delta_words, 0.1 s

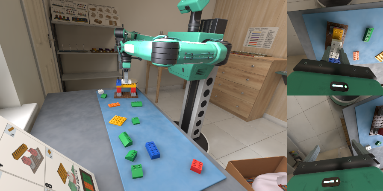R -177 209 1137, -1 100 1, 24 1 -97, 110. L -98 283 875, 0 100 0, 15 0 -99, 30. Base. Camera 401, 3 40 91, 100 -6 0

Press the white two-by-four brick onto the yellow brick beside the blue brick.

R right 0 tipaway 0 L down 4 tipaway 0 close 12 B500500500
